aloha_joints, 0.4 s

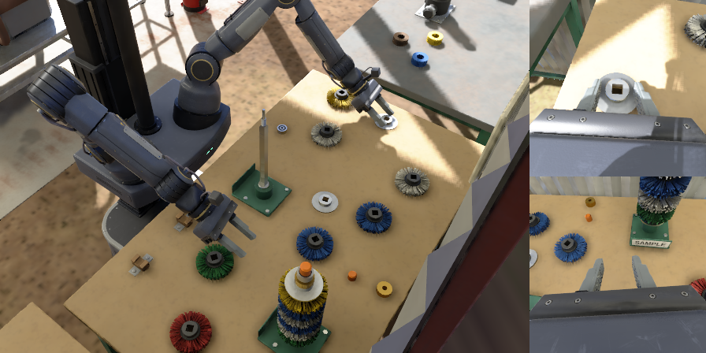R joints 13 15 9 118 -157 5 -50, 553 -233 859, 78 15 -60, 19 -98 0, 44. L joints 32 36 -7 96 115 22 32, 584 480 740, 81 5 -58, 6 -100 0, 50. Torso joints 345. Base. Camera 971 -731 1894, -37 52 -77, 81 59 0
[0.560, 0.622, -0.125, 1.683, 2.004, 0.388, 0.557, 0.45, 0.229, 0.269, 0.161, 2.051, -2.748, 0.088, -0.864, 0.40, 0.345, 0.000, 0.000, 0.000]

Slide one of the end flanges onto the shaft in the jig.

[0.559, 0.609, -0.120, 1.687, 1.991, 0.379, 0.570, 0.23, 0.231, 0.269, 0.163, 2.051, -2.749, 0.088, -0.864, 0.40, 0.345, 0.000, 0.000, 0.001]
